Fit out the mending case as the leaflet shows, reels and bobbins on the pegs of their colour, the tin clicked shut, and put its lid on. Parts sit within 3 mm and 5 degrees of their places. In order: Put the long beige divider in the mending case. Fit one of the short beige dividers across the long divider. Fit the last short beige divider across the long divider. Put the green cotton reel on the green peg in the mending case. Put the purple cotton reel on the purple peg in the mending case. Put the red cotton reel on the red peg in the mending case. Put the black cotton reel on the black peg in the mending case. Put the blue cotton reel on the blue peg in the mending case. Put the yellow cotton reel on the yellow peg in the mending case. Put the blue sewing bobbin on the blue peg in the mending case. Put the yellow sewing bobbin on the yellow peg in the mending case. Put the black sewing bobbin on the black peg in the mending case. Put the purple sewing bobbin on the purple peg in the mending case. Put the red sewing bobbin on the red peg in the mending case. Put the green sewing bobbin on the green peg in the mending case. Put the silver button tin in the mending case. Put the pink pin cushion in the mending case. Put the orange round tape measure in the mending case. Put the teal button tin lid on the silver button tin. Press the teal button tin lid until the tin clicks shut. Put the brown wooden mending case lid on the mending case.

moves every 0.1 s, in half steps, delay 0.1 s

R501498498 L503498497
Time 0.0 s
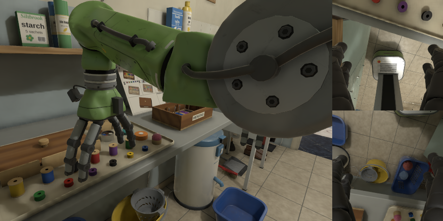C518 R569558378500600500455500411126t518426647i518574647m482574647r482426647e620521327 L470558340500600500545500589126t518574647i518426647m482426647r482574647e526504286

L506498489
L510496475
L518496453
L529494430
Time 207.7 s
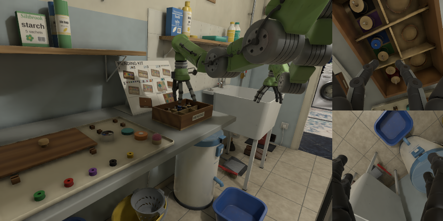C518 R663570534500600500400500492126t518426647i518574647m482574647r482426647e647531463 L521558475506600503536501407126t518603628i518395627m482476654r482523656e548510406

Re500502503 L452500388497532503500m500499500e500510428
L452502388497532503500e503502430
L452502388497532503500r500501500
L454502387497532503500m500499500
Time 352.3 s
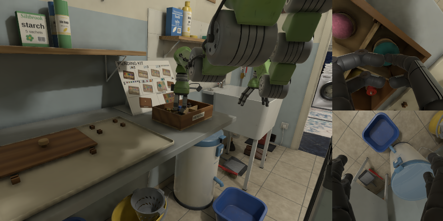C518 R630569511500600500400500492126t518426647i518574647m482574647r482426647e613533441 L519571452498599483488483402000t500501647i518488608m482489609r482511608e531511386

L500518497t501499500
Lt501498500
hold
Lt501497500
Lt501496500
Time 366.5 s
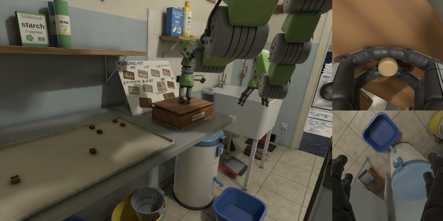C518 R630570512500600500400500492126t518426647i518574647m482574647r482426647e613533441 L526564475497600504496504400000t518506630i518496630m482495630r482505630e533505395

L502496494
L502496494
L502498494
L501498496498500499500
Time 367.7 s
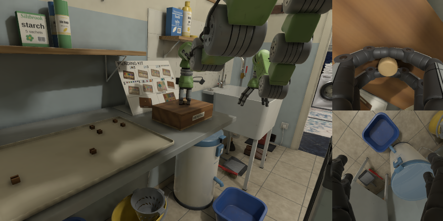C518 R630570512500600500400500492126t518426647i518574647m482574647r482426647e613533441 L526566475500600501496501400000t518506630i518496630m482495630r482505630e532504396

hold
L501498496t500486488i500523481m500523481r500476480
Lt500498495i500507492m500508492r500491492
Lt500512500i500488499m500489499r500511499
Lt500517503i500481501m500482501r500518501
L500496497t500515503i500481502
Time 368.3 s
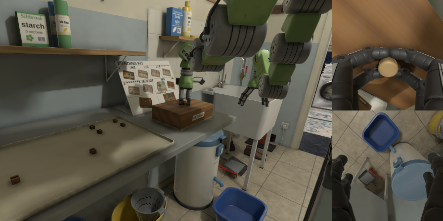C518 R630570512500600500400500492126t518426647i518574647m482574647r482426647e613533441 L526567474500600501496501400004t518512629i518492628m482491628r482509629e532504396

Lt500510502r500512501
Lt500506501i500496500r500505500
Li500499500r500501500
Lt500503501
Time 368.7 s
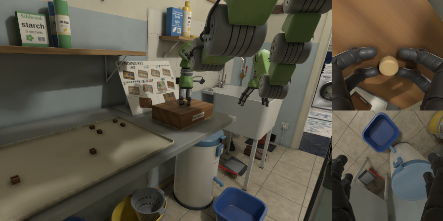C518 R630570511500600500400500492126t518426647i518574647m482574647r482426647e613533441 L526566475500600501496501400031t518524631i518477630m482478631r482523631e532504396

Lt500502500
L501494496
L501484496t500501500
L500466497t500499500
L500452497t500497500
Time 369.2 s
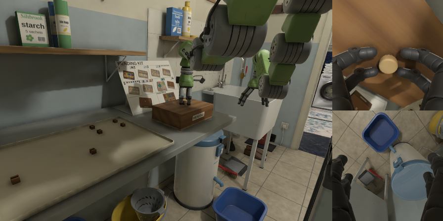C518 R630570512500600500400500492126t518426647i518574647m482574647r482426647e613533441 L526564474500600501496501400033t518526631i518477630m482477631r482523631e532504396

L500438497
L500422497
L500422497
L500436497
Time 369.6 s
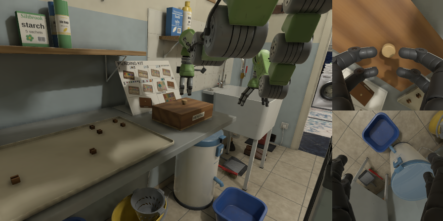C518 R630570512500600500400500492126t518426647i518574647m482574647r482426647e613533441 L526551475500600502496502400030t518523631i518477630m482477631r482523631e532500396

L501460496
L500480497
hold
L500498497
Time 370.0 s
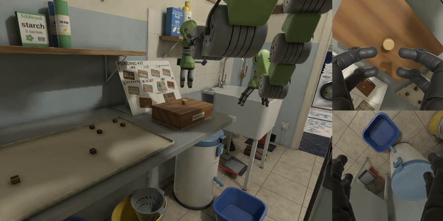C518 R630570512500600500400500492126t518426647i518574647m482574647r482426647e613533441 L526544474500600502496502400030t518523631i518477630m482477631r482523631e532496397

hold
hold
hold
L499496494
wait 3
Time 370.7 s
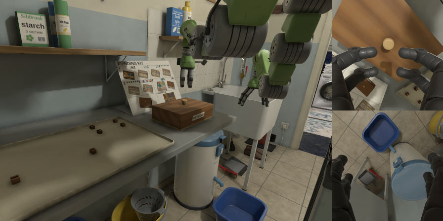C518 R630570512500600500400500492126t518426647i518574647m482574647r482426647e613533441 L526544474500600501496501400030t518523631i518477630m482477631r482523631e532495397

hold
hold
hold
hold
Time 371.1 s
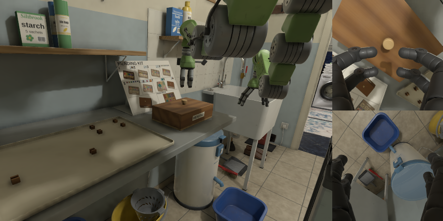C518 R630570512500600500400500492126t518426647i518574647m482574647r482426647e613533441 L526544474500600501496501400030t518523631i518477630m482477631r482523631e532495397

hold
hold
hold
hold
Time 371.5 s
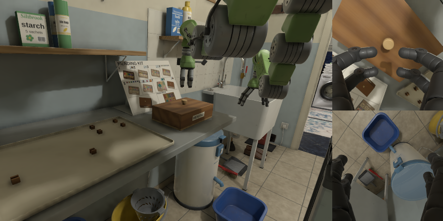C518 R630570512500600500400500492126t518426647i518574647m482574647r482426647e613533441 L526544474500600501496501400030t518523631i518477630m482477631r482523631e532495397

done
